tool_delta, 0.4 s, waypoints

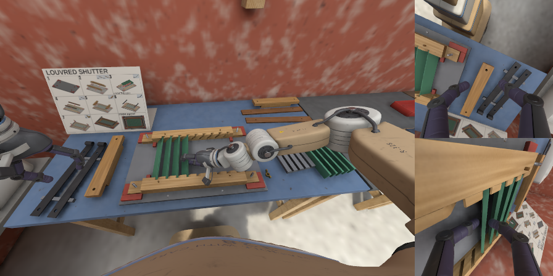R -79 487 292, -71 63 31, -67 -74 -6, 16, tips 0 -17 146, 0 16 147. L -387 342 171, 0 100 0, -85 0 -52, 53, tips 0 35 146, 0 -35 146. Base. Camera 530, 0 76 65, 100 0 0

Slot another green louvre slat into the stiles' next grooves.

R479508444504503499502t500499500i500501500 L500500500500500500501t500500500i500499500 B500500500
